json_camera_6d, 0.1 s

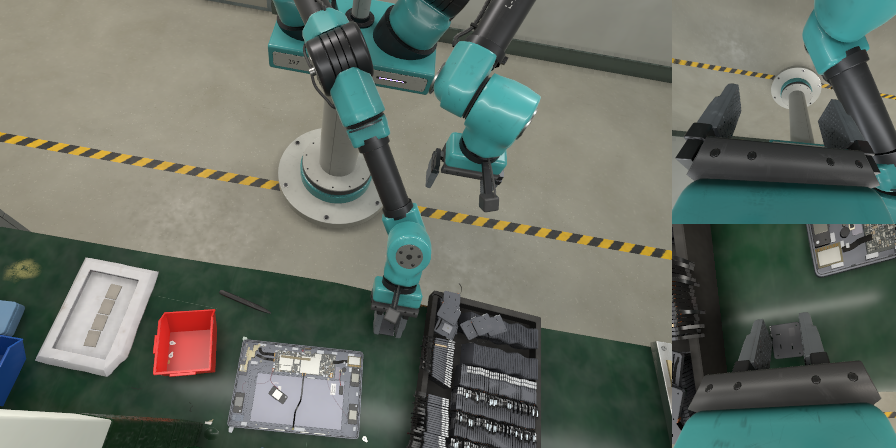R 110 217 859, -17 91 39, -98 -18 0, 35. L 229 -81 761, -8 45 89, -98 -18 0, 94. Camera 874, 8 -45 -89
{"right": {"position": [0.110, 0.217, 0.859], "rotation": [-0.065, 0.384, -0.921, -0.984, -0.178, -0.005], "gripper": 0.035}, "left": {"position": [0.229, -0.081, 0.761], "rotation": [-0.155, 0.877, -0.455, -0.984, -0.177, -0.004], "gripper": 0.094}}

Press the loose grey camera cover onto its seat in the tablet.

{"right": {"position": [0.106, 0.216, 0.857], "rotation": [-0.073, 0.386, -0.919, -0.983, -0.186, 0.000], "gripper": 0.032}, "left": {"position": [0.229, -0.080, 0.761], "rotation": [-0.156, 0.877, -0.455, -0.984, -0.177, -0.004], "gripper": 0.094}}
